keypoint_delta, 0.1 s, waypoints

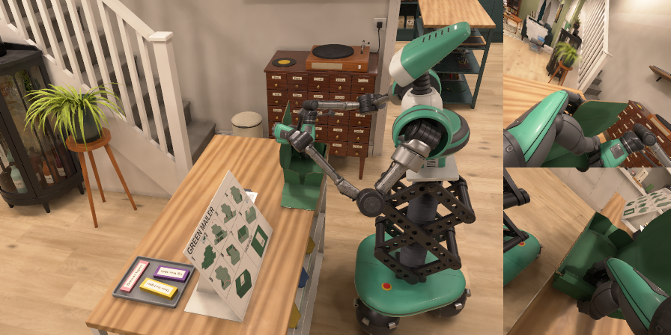R 214 1046 1700, 3 99 10, -24 11 -96, 38, tips 14 22 124, 21 74 125, 4 76 125, -12 74 121, -28 73 109. L 102 816 1538, 32 34 88, 94 3 -35, 52, tips 15 -13 124, 21 -80 125, 4 -81 125, -12 -81 121, -27 -83 109. Base. Camera 1884, -4 55 84, 100 6 0

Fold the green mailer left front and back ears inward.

R502489510496508484493497474t500501500i500502500m500502500r500502500l500502500 L499500500497499502505501499t500500500i500500500m501501501r500500500 B500500500
